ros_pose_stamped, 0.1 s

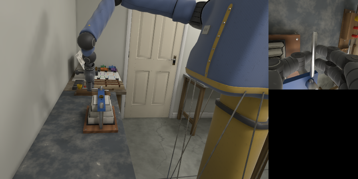R 704 -395 162, -1 -49 -87, -2 -87 49, 5, tips 0 -14 176, 15 13 178, -15 13 178. Camera 671 725 551, -22 -92 -33, -97 20 9
pose: {position: {x: 0.7042, y: -0.3954, z: 0.1615}, orientation: {x: 0.967, y: -0.009, z: 0.000, w: 0.256}}
gripper: {position: 0.0047}
thumb: {thumb_x: 0.0000, thumb_y: -0.0140, thumb_z: 0.1760}
index: {index_x: 0.0152, index_y: 0.0133, index_z: 0.1776}
middle: {middle_x: -0.0152, middle_y: 0.0131, middle_z: 0.1776}

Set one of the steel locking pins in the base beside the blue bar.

pose: {position: {x: 0.6971, y: -0.3961, z: 0.1599}, orientation: {x: 0.967, y: -0.007, z: -0.009, w: 0.256}}
gripper: {position: 0.0000}
thumb: {thumb_x: 0.0000, thumb_y: -0.0002, thumb_z: 0.1698}
index: {index_x: 0.0152, index_y: 0.0035, index_z: 0.1732}
middle: {middle_x: -0.0152, middle_y: 0.0027, middle_z: 0.1733}
